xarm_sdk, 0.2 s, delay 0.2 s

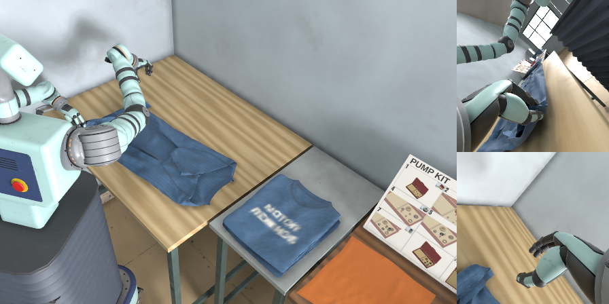R 688 -94 183, 13 -5 -99, 92 -36 14, 43, tips 12 12 104, 18 67 105, 4 68 105. L 465 106 29, -11 -42 -90, 24 87 -44, 1, tips 12 -30 105, 18 -42 105, 4 -45 107. Base. Camera -669 -734 1174, 71 13 -69, 23 -97 5
right.set_servo_cartesian([687.8, -93.8, 183.1, 172.0, 0.1, 68.8])
right.set_gripper_position(458)
right.move_thumb(12.4, 11.6, 104.3)
right.move_index(17.7, 67.4, 105.2)
right.move_middle(3.8, 67.9, 104.7)
left.set_servo_cartesian([464.7, 105.9, 28.9, -154.0, 0.3, 165.0])
left.set_gripper_position(8)
left.move_thumb(12.2, -29.9, 105.3)
left.move_index(18.4, -42.0, 105.5)
left.move_middle(3.9, -44.6, 106.7)
base.move(0.0, 0.0, 0.0)

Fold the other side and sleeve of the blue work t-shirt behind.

right.set_servo_cartesian([688.0, -93.8, 183.0, 172.0, 0.1, 68.9])
right.set_gripper_position(459)
right.move_thumb(12.4, 11.4, 104.3)
right.move_index(17.7, 67.2, 105.2)
right.move_middle(3.8, 68.0, 104.7)
left.set_servo_cartesian([464.4, 102.5, 34.2, -154.0, 0.3, 165.0])
left.set_gripper_position(360)
left.move_thumb(12.5, -15.0, 104.2)
left.move_index(16.8, -64.4, 104.9)
left.move_middle(3.5, -63.2, 105.1)
base.move(0.0, 0.1, 0.0)
